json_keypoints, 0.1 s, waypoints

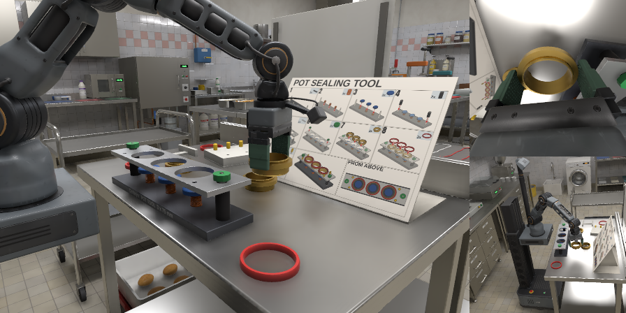R 476 -301 110, 0 0 -100, -94 -35 0, 89. Base. Camera 24 -754 273, 60 76 -24, 78 -62 -1
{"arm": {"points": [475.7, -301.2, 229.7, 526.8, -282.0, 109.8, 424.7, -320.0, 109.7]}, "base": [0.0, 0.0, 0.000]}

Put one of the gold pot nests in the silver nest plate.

{"arm": {"points": [435.1, -279.3, 249.6, 481.3, -260.9, 129.4, 386.8, -296.0, 129.9]}, "base": [0.0, 0.0, 0.001]}
